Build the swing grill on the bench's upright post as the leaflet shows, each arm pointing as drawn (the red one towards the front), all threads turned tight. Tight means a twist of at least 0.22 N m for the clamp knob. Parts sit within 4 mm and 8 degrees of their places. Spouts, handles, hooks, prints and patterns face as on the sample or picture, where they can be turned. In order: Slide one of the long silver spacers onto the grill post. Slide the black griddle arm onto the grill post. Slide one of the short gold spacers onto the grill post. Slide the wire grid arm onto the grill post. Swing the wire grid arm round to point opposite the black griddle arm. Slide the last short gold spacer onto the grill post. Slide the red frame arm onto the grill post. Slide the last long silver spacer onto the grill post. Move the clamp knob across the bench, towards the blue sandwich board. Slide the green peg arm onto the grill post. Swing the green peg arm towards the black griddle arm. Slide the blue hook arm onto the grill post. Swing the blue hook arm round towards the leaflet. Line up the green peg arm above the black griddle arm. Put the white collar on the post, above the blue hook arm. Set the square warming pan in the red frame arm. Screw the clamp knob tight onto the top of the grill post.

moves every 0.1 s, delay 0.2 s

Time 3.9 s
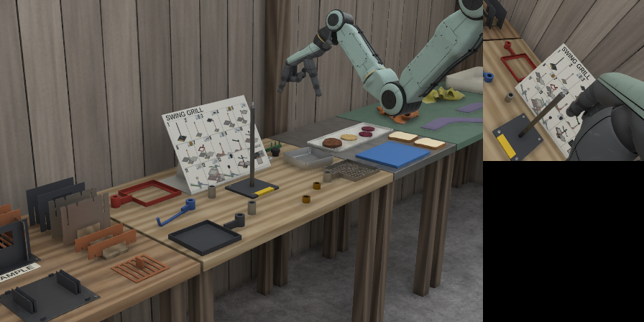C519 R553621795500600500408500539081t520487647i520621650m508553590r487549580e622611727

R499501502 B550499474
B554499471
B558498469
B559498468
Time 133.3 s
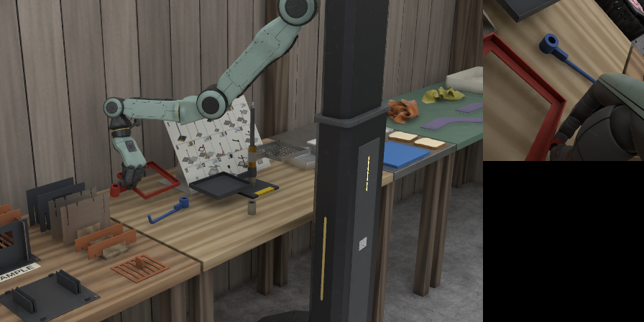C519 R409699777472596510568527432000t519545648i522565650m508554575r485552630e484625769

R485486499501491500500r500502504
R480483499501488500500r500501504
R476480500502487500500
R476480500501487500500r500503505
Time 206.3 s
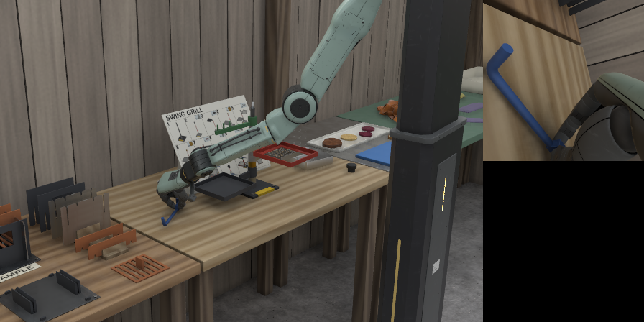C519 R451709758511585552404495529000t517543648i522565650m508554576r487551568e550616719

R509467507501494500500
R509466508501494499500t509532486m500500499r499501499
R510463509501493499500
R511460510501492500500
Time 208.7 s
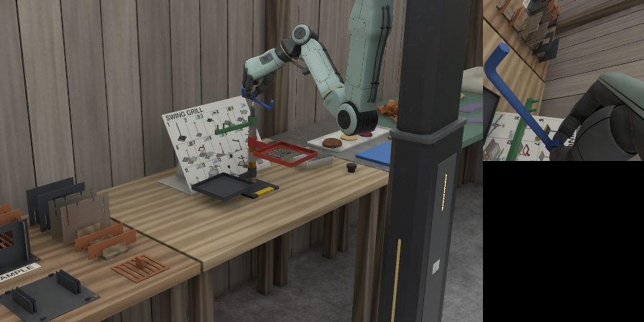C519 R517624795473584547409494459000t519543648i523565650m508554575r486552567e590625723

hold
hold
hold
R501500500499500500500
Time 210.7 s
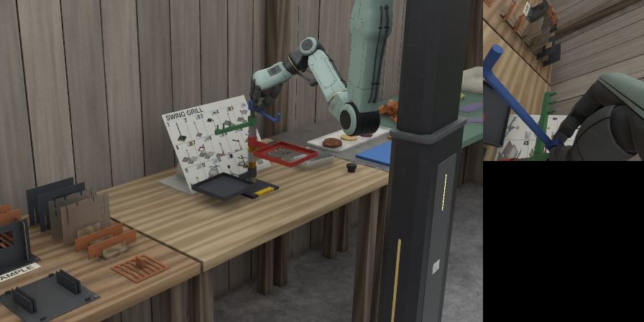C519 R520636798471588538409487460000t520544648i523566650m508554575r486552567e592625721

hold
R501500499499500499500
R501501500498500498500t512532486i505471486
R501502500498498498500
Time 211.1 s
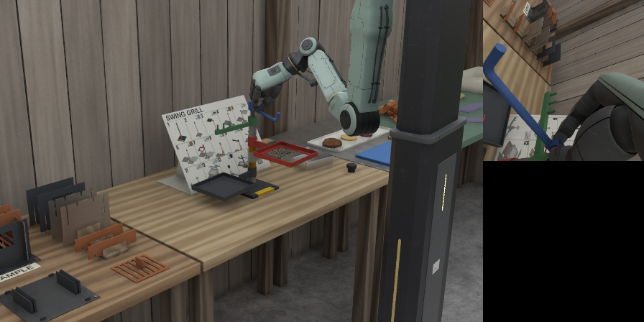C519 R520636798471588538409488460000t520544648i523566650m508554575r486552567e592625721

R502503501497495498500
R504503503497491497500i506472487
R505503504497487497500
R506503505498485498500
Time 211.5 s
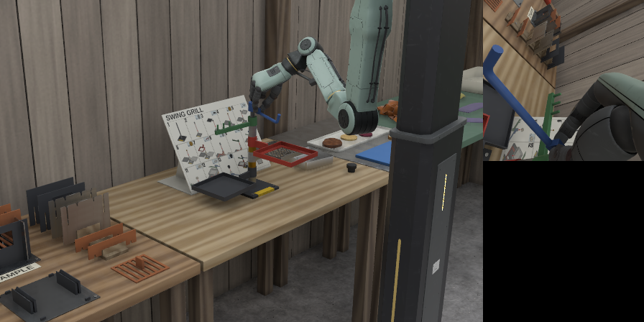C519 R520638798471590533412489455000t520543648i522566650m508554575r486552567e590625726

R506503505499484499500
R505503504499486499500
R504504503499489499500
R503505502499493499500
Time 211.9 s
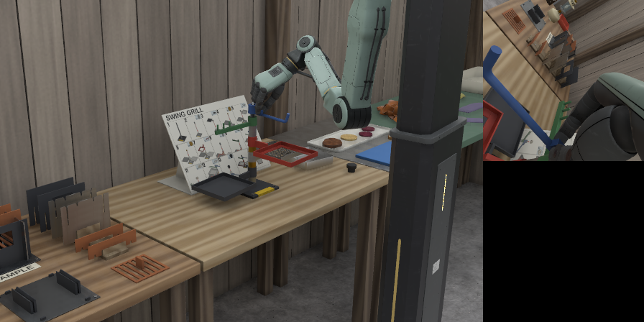C519 R522640799467591524424489435000t520543648i522566650m508554575r486552567e587623736

R502505501499496499500
R501503501
R501502500
hold
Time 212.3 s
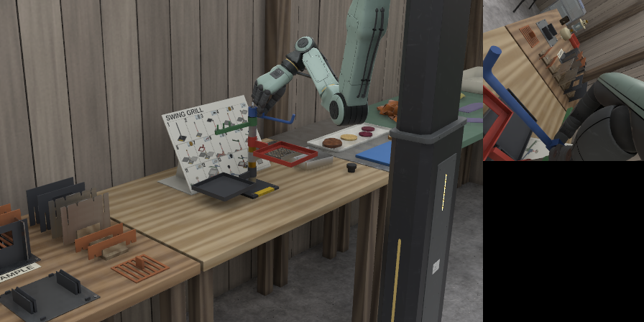C519 R523642800465592520431489428000t520544648i522566650m508554575r486552567e586623738

R501500500
hold
hold
hold
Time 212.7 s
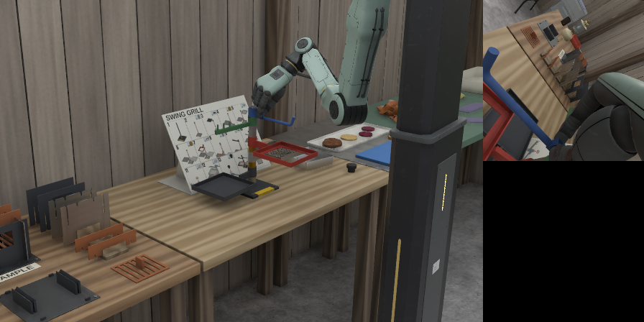C519 R523643800465592520431490428000t520544648i522566650m508554575r486552567e586623738

R501500500
hold
R501501500
hold
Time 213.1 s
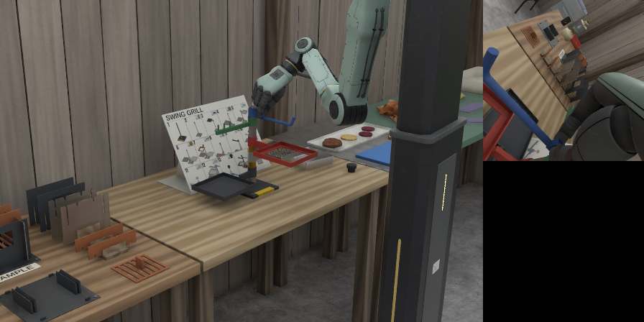C519 R523643800465592520431490428000t520544648i522566650m508554575r486552567e586623738

R501501500
hold
R501501499
hold
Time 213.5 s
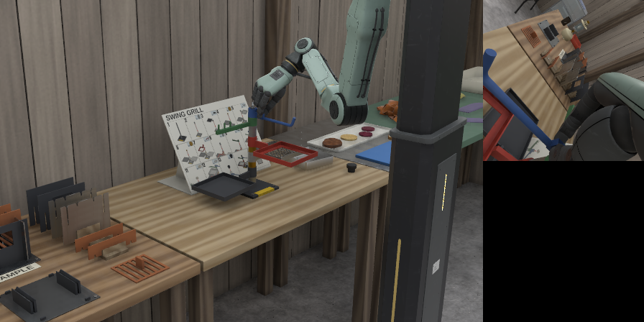C519 R523643800465592520431490428000t520544648i522566650m508554575r486552567e586623738

hold
R501501500
hold
hold
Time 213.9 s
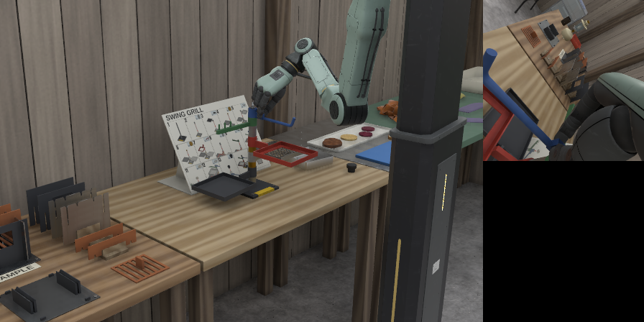C519 R523643800465592520431490428000t520544648i522566650m508554575r486552567e587623738

hold
Rt508522492i504479491
R500500500t502507498i501494498
Rt500499500i500501500
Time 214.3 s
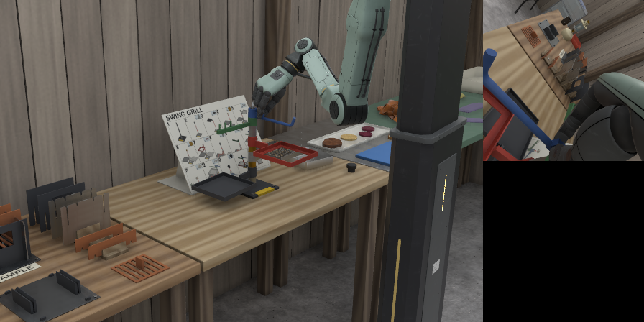C519 R523643800465592520431490428000t520544648i522566650m508554575r486552567e587623738

R500499499
R500497499t501499500
R500495500i500500499
R500490500t500497500i499503500
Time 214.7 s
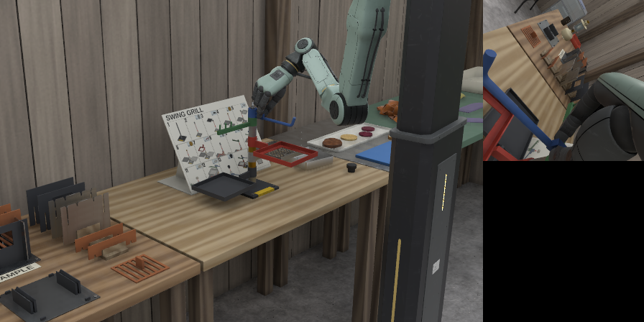C519 R523643800465592520431489429000t519542649i522568651m508554575r486552567e586623738

R500485497t500493499i499508499m500500502r500498504
R499483491500503498500t500491500i499510500m500499509r500499506
R497485484500506496500t500495500i499507500m500500507r501499506
R496494476499509494500t500499500m500497506r501499507
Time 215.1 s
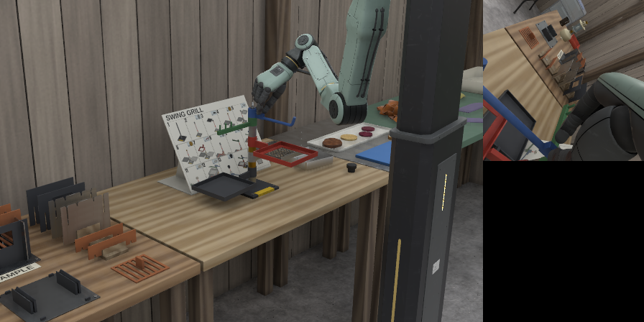C519 R523638799466592520430490429007t520537648i521573650m508554577r486550569e586622739

R495505472498511493500t500501500m500498505r500499506
R497515475498512493500m499500506r500499505
R500520481498511493500r500499503
R503519490498508495500m500501502
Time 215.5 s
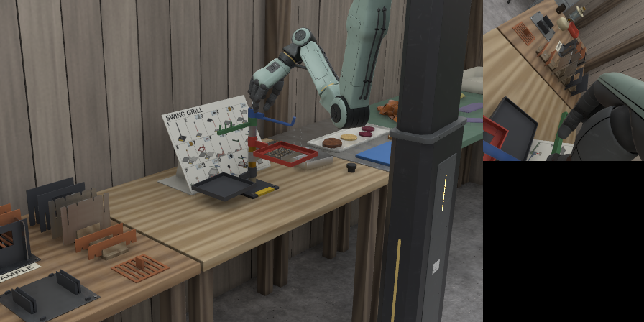C519 R522637789478595523420496440011t520534648i520578650m508551586r486549578e588624729

R505514499499504498500m500500501
R507508505m500500501
R510503507500501500500
R512501509
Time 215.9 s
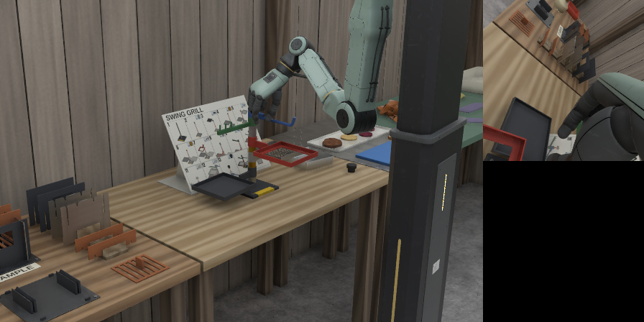C519 R523644785487597522414500449012t520534648i520578650m508552589r487548580e590625724

R513500511
R513500513
R513500514
R511500515
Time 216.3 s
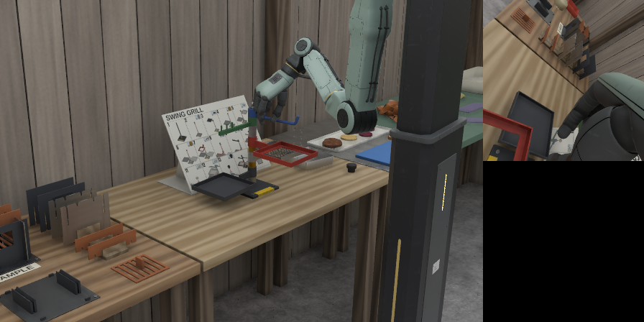C519 R528645789487597523414500450011t520535648i520578650m508552589r487548580e590625725

R510500516
R508500517
R506500518
R504500519
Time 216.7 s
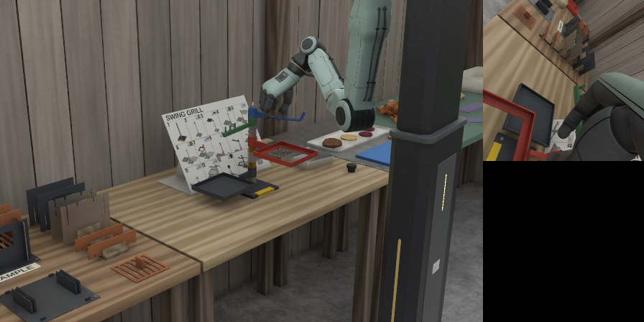C519 R534645796487597522414500450011t520535648i520578650m508552589r487548580e589624730

R503500518
R501499518
R499500518
R497500519
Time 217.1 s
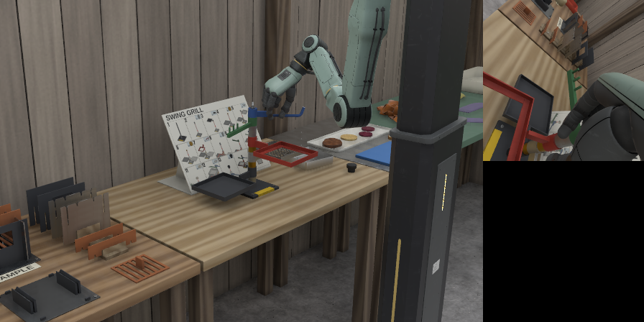C519 R536645805487597522414500450011t520535648i520578650m508552589r487548580e588623737

R496500518
R495500517
R495499515
R495499512
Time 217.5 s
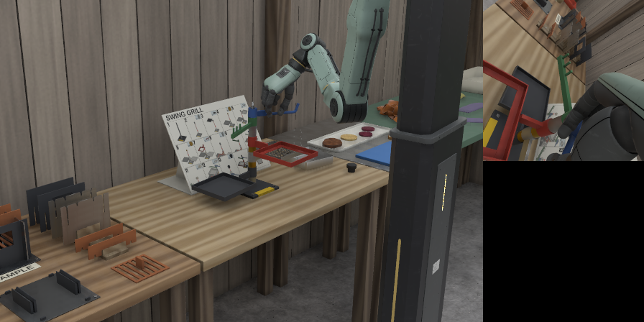C519 R535645812487597522414500450011t520535648i520578650m508552589r487548580e587622743

R495500510
R496500508
R496500506
R497500504
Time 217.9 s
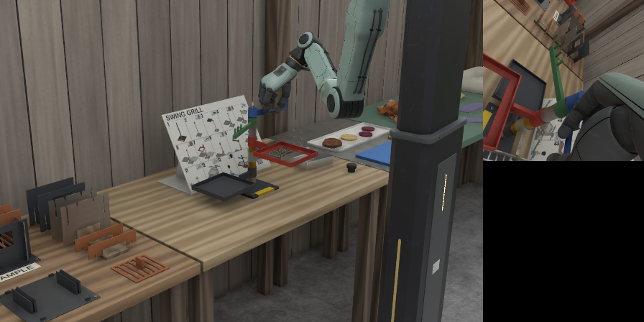C519 R533645818487597522414500450011t520535648i520578650m508552589r487548580e585620749

R498500503
R499500502
R499500502
R499499502
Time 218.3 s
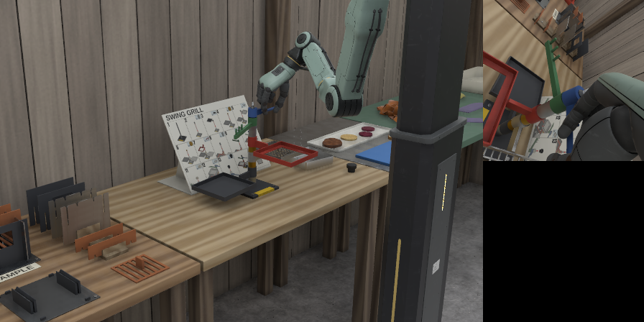C519 R532645820487597522414500450011t520535648i520578650m508552589r487548580e585619750

R499499501
R499500501
hold
hold
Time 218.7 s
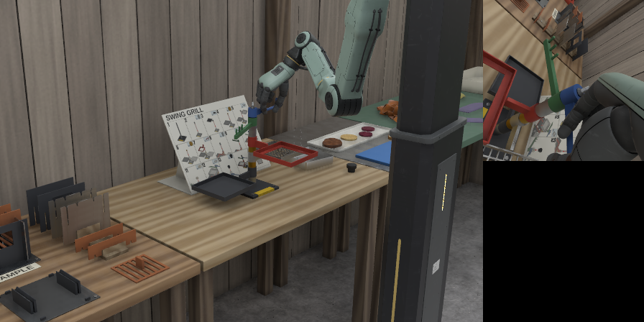C519 R531645821487597523414500450011t520535648i520578650m508552589r487548580e584619750

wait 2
R499500500
R498500501
R498500502
R498500502
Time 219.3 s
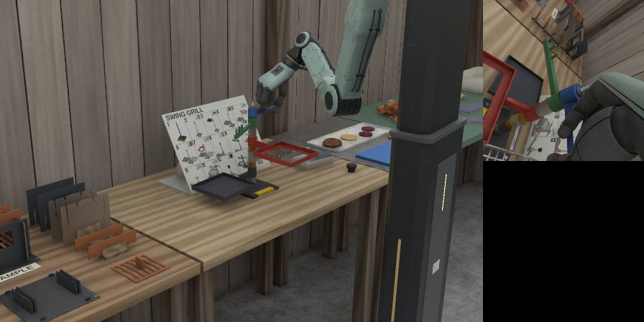C519 R531645821487597523414500450011t520535648i520578650m508552589r487548580e584619751

R498500502
R498500502
R498500502
R497500502
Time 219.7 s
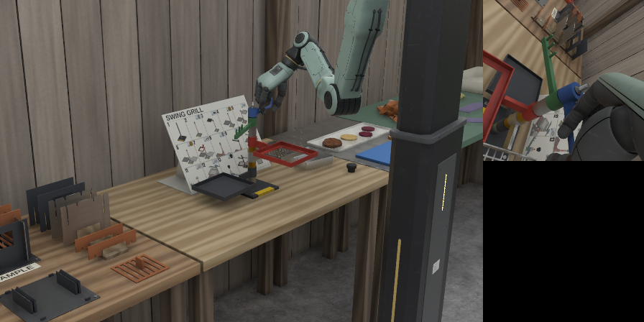C519 R530645822487597523414500450011t520535648i520578650m508552589r487548580e584618752

R497500502
R498500502
R498500502
R497499502
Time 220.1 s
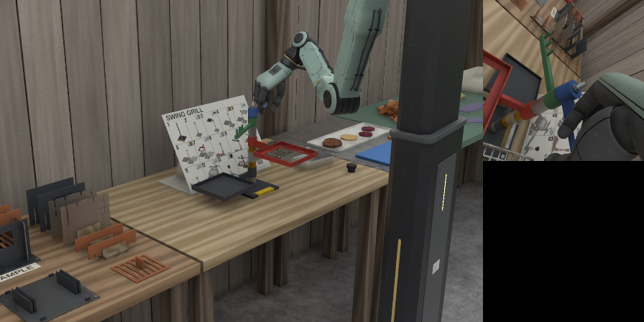C519 R529645823487597523414500450011t520535648i520578650m508552589r487548580e583618753

R497499502
R497500502
R497500502
R498500502
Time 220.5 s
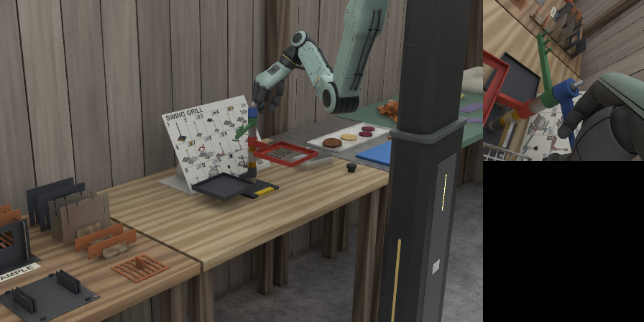C519 R528645824487597523414500450011t520535648i520578650m508552589r487548580e583618754

R498500502
R497500502
R497500502
R498500502
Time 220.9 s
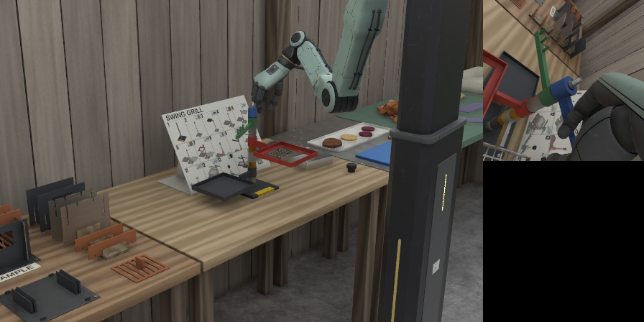C519 R527645825487597523414500450011t520535648i520578650m508552589r487548580e582617754

R499500502
R499500501
hold
hold
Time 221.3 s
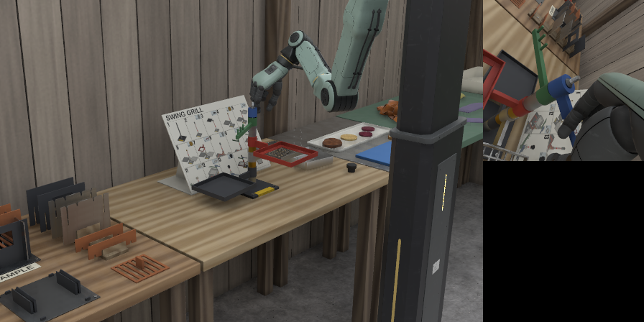C519 R526645826487597523414500450011t520535648i520578650m508552589r487548580e582617755

R502498500
R505496500
R508492499
R510489496500499500500
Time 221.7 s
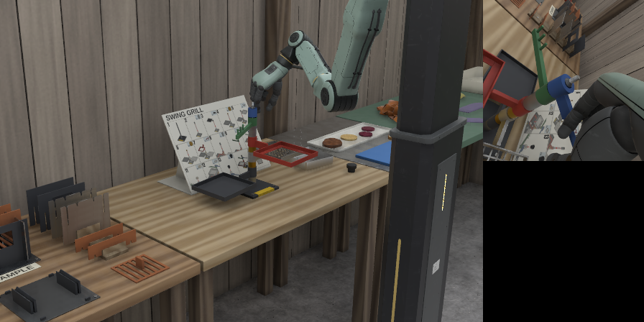C519 R526644826487597523414500450011t520535648i520578650m508552589r487548580e582617756

R511488488501498501500
R512491480501498501500
R511498468502497502500
R507504458502495502500
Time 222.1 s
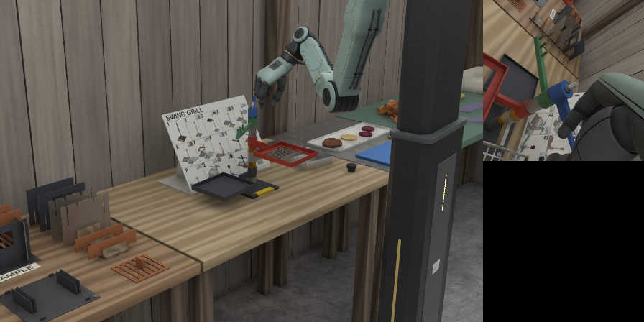C519 R530640823486596523414500448011t520535648i520578650m508552589r487548580e583617754

R499510453501493501500
R490514454500492500500
R480517458499491499500
R473518464498490498500
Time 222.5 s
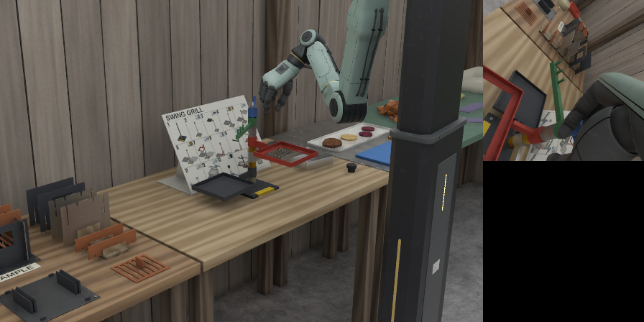C519 R532641806482595525418499442011t520535648i520578650m508552589r487548580e587622740

R472517472497491498500
R474515480497493498500
R480510489498496499500
R484506496499498500500
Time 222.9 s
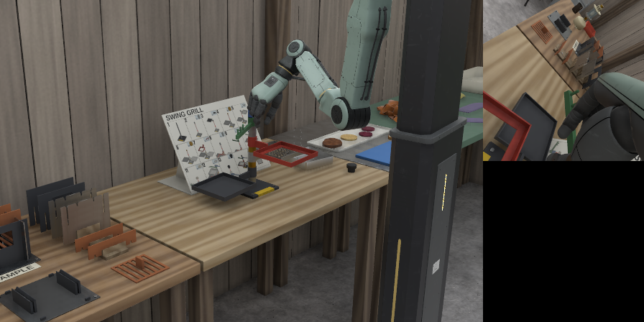C519 R522649790481596521427500432011t520535648i520578650m508552590r487548580e586624731

R488503500
R490501502
R491500502
R491500502
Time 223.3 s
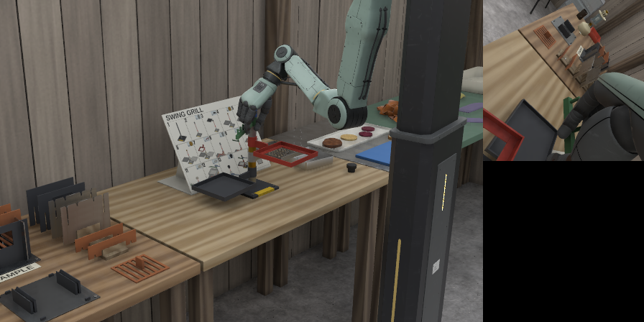C519 R514652787482597518430500429011t520535648i520578650m508552590r487548580e584623733

R492500502
R493500503
R494500502
R495500502
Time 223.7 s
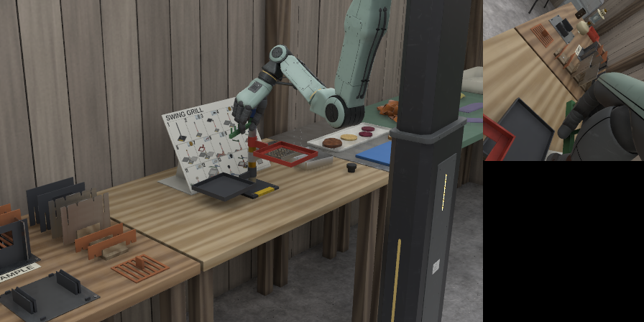C519 R510652788482597518430500429011t520535648i520578650m508552590r487548580e582623735

R496500502
R497500501
R498500501
R498500501
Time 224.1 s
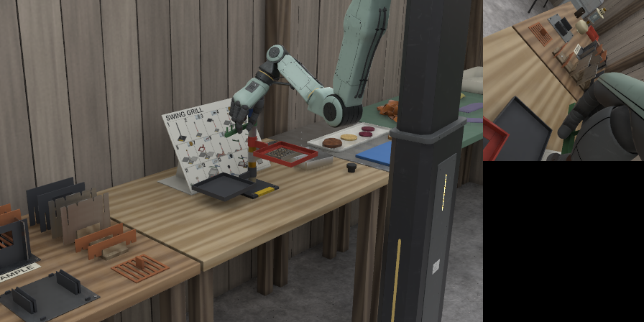C519 R508652789482597518430500429011t520535648i520578650m508552590r487548580e581623736

R498499502
R498499502
R498500501
hold
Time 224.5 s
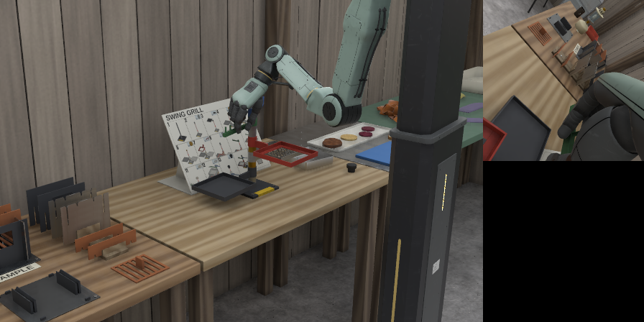C519 R507652790482597518430500429011t520535648i520578650m508552590r487548580e580622736

R499500500
hold
hold
hold
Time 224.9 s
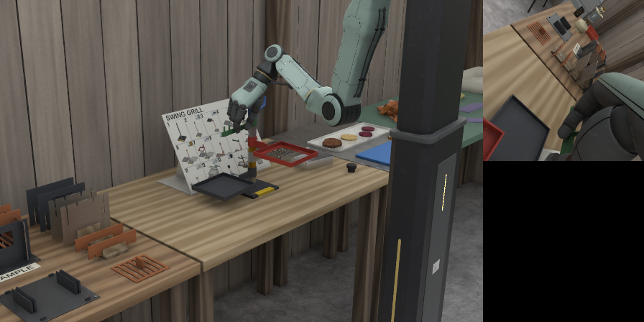C519 R506652790481597518430500429011t520535648i520578650m508552590r487548580e580622737

hold
R502499499
R504497497
R505493495
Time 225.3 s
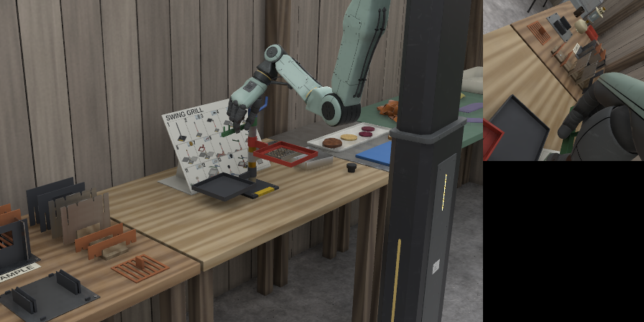C519 R506652790481597518430500429011t520535648i520578650m508552590r487548580e580622737

R506487495
R504479498500502500500
R498474504500504500500
R490473513500507500500
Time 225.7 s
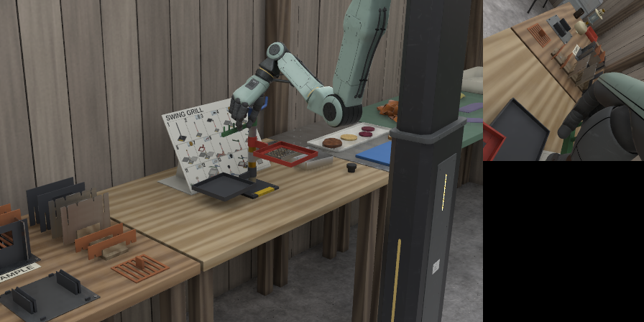C519 R509648788481597518429500429011t520535648i520578650m508552590r487548580e581623736

R484476522500510500500
R481483532500512500500
R483491540500513500500
R492500544500514500500
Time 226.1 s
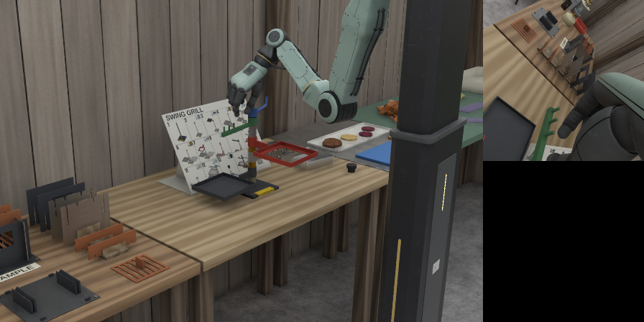C519 R505638794483596520422500437011t520535648i520578650m508552590r487548580e577621742

R501508545501514500500
R510513544501514500500
R516515541500514500500
R518515533501512501500
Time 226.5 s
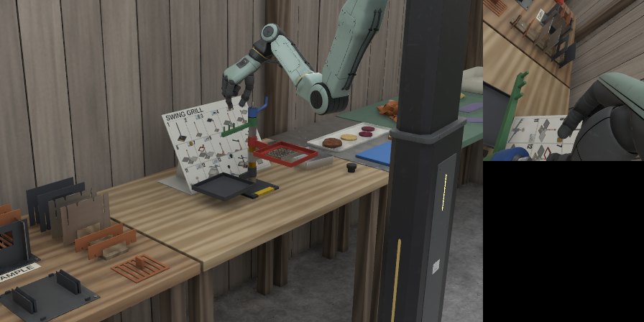C519 R502638815489597523410500456011t520535648i520578650m508552590r487548580e573616753

R518513523501509500500
R515510513501506500500
R511506506501503500500
R509503501
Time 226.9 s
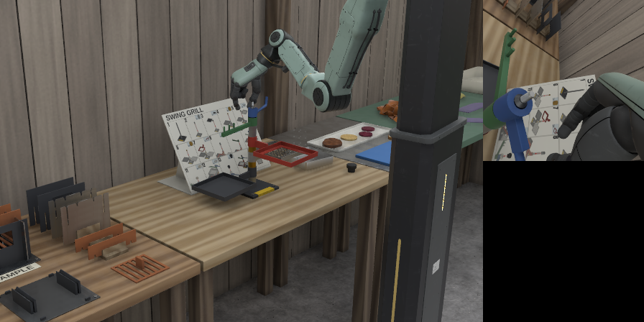C519 R509643827493597524404500471011t520535648i520578650m508552590r487548580e576616754

R506501499
R504501499
R504501500
R504500500
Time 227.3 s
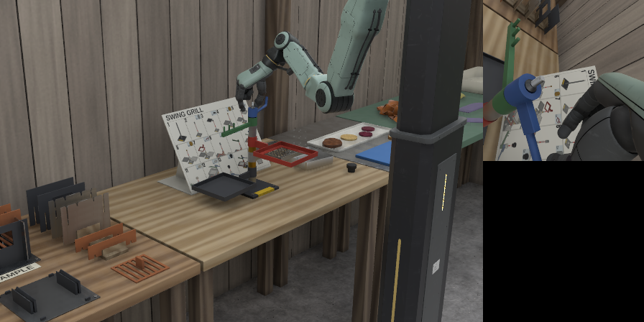C519 R513645829493597525404500473011t520535648i520578650m508552590r487548580e578617753

R503500500
R502500500
R502500500
R502500500
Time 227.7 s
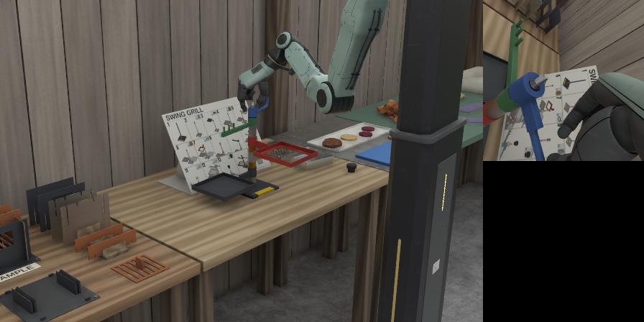C519 R514645829493597525404500473011t520535648i520578650m508552590r487548580e578617753

hold
R501500500
hold
hold
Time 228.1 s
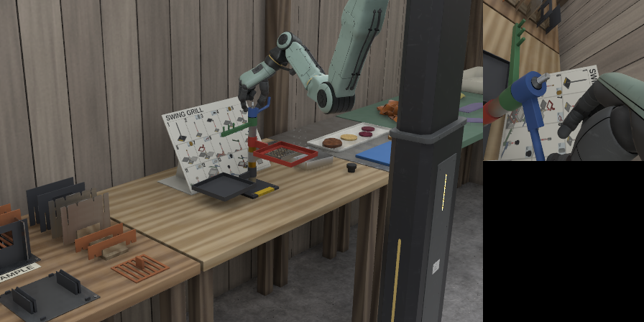C519 R515645829493597525404500473011t520535648i520578650m508552590r487548580e579617753

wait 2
R501500500
R502500500
R502500499
R502500499
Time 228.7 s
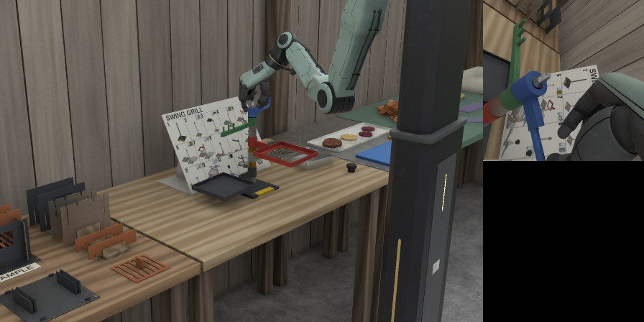C519 R516645829493597525404500473011t520535648i520578650m508552590r487548580e579617753

R502500500
R502500500
hold
hold
